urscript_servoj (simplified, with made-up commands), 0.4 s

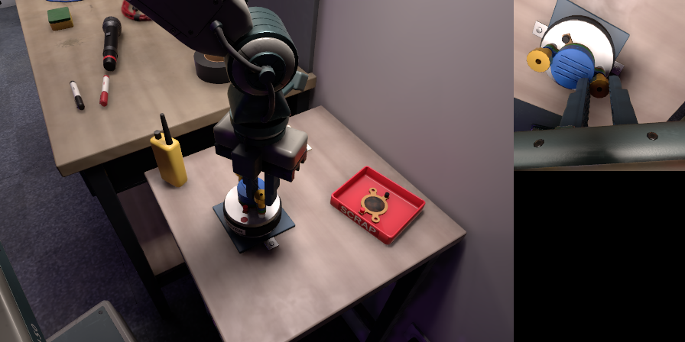R joints -2 28 -23 111 16 44 129, 507 -132 98, 0 0 -100, 35 -94 0, 19. Torso joints 360. Base. Camera 281 -396 511, 44 53 -73, 75 -66 -2
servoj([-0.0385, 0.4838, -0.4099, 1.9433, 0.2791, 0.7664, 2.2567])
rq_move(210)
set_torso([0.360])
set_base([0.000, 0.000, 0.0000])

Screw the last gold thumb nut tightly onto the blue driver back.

servoj([-0.0250, 0.4827, -0.3918, 1.9411, 0.2619, 0.7671, 2.1965])
rq_move(254)
set_base([0.000, 0.000, -0.0002])
